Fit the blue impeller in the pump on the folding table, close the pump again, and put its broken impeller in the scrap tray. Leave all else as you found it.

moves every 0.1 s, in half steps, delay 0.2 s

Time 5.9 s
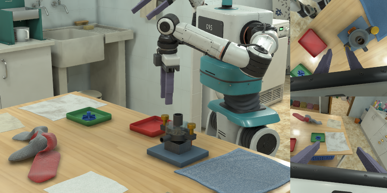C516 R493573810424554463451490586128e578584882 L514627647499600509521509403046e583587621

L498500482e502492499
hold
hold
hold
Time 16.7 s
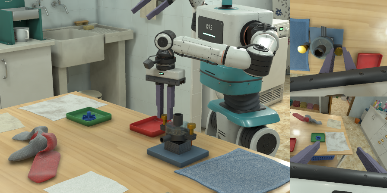C516 R493573810424554463451490586128e578584882 L513640641500600500407500538026e584586620

L500500500500388500500
L500500500500400500500
L500500500500428500500e496494501
L500500500500466500500
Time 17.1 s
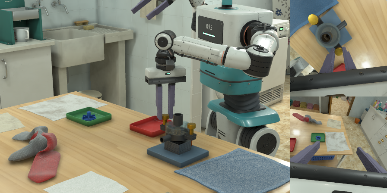C516 R493573810424554463451490586128e578584882 L513640641500600500406500465026e584587620

hold
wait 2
L500500500500502500510
hold
hold
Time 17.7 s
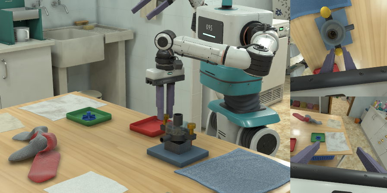C516 R493573810424554463451490586128e578584882 L513640641500600500417500444026e584586620

hold
hold
hold
L500500500500518500500
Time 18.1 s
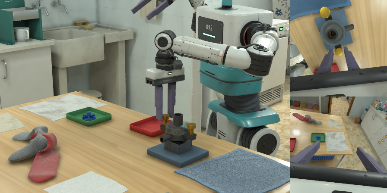C516 R493573810424554463451490586128e578584882 L513640641500600500416500445036e584587620

L500500500500554500500
L500500500500586500500
L500500500500606500500
L500500500500616500500
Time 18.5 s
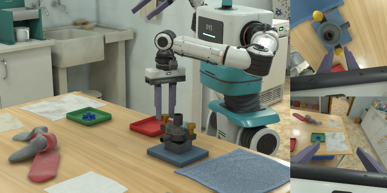C516 R493573810424554463451490586128e578584882 L513640641500600500405500469036e584587620

L500500500500618500500
L500500500500618500500
L500500500500620500500
L500500500500620500500e502490499
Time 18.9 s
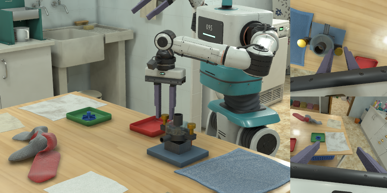C516 R493573810424554463451490586128e578584882 L513640641500600500415500552036e584587620

L500500500500618500500
L500500500500618500500
L500500500500620500500
L500500500500620500500
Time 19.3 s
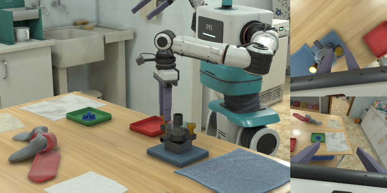C516 R493573810424554463451490586128e578584882 L513640641500600500498500600036e584586620

L500500500500618500500
L500500500500618500500
L500500500500620500500
L500500500502620499500
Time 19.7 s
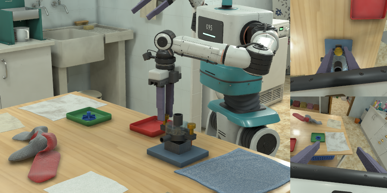C516 R493573810424554463451490586128e578584882 L513640641500600500577500564036e584586620

L500500500502618499500
L500500500500618500500
L500500500500618500500e502492499
L500500500500620500500
